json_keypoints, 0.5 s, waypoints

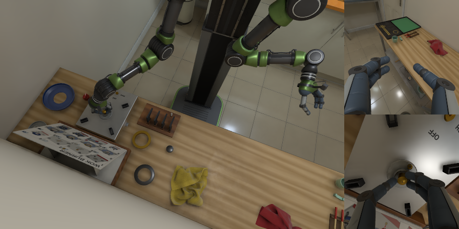R 520 -507 89, -1 1 -100, -62 78 1, 18, tips 0 -19 145, 12 16 146, -12 17 145. L 240 517 310, 53 63 -57, 76 -65 0, 50, tips 0 34 145, 12 -33 147, -12 -33 147. Base. Camera 864 -29 1190, -38 -9 -92, -32 95 4
{"right": {"points": [521.1, -507.6, 209.1, 532.3, -521.7, 88.9, 508.5, -491.6, 89.3], "thumb": [0.0, -19.0, 145.3], "index": [11.5, 16.2, 145.8], "middle": [-11.5, 16.8, 145.5]}, "left": {"points": [176.6, 441.5, 378.6, 266.5, 494.4, 309.7, 213.3, 539.3, 310.0], "thumb": [0.0, 33.8, 145.2], "index": [11.5, -32.9, 146.7], "middle": [-11.5, -32.9, 146.7]}, "base": [0.0, 0.0, 0.000]}

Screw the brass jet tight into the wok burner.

{"right": {"points": [520.3, -508.2, 209.5, 535.0, -522.0, 89.5, 506.4, -494.1, 89.4], "thumb": [0.0, -19.4, 145.3], "index": [11.5, 16.3, 146.5], "middle": [-11.5, 18.2, 146.4]}, "left": {"points": [176.8, 441.6, 378.5, 266.7, 494.3, 309.6, 213.5, 539.4, 309.9], "thumb": [0.0, 33.7, 145.3], "index": [11.5, -32.5, 146.1], "middle": [-11.5, -32.5, 146.1]}, "base": [0.0, 0.1, 0.000]}
